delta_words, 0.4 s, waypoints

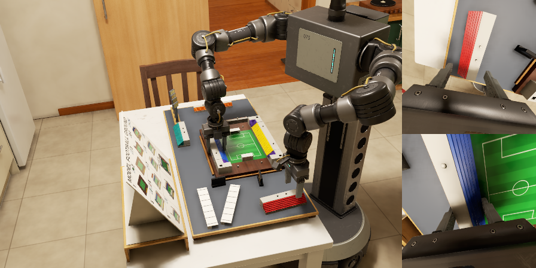R 7 1021 1402, 0 100 0, 98 0 19, 56. L 274 981 1091, 0 100 0, -28 0 96, 72. Base. Camera 1090, -3 56 83, 100 6 0

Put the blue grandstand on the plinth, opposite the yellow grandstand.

R right 0 cw 1 open 10 L right 1 tipaway 0 B500500500
